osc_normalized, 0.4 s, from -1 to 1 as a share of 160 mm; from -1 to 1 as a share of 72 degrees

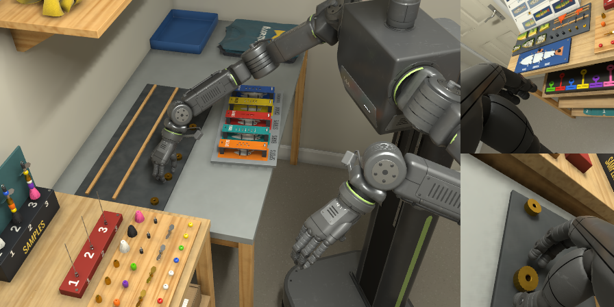R 596 -247 848, -1 1 -100, 79 62 0, 37, tips 13 14 105, 20 64 105, 5 64 106, -9 33 54, -19 33 47. L 381 390 1206, 0 0 -100, -99 -17 0, 81, tips 13 10 103, 18 -89 104, 3 -90 105, -11 -90 102, -24 -88 86. Base. Camera 668 915 1963, -17 -72 -67, -97 25 -2

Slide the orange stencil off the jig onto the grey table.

[-0.002, -0.002, 0.341, 0.000, 0.000, 0.000, 0.07, 0.000, 0.000, 0.000, 0.000, 0.000, 0.000, 0.000, 0.000, 0.000, 0.001, 0.000, 0.008, 0.005, 0.000, 0.006, 0.000, 0.000, 0.000, 0.000, 0.000, 0.000, -1.00, 0.000, 0.000, 0.000, 0.000, 0.000, 0.000, 0.000, 0.000, 0.000, 0.000, 0.000, 0.000, 0.000, 0.000, 0.000, 0.000, 0.000, 0.000]
